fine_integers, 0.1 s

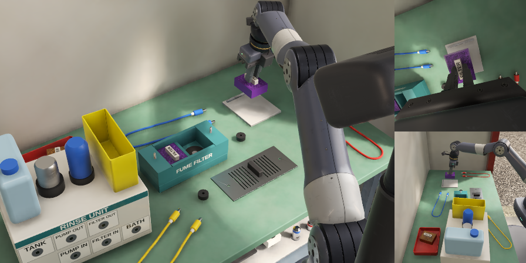R 637 -357 127, 20 -2 -98, -11 -99 0, 13. Base. Camera -229 624 1037, 57 -50 -65, -67 -75 0
63722,-35740,12711,31135,-1720,3198,1319,0,0,0

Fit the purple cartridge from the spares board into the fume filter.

62890,-31528,15644,31147,-1773,3159,21,3,3,0
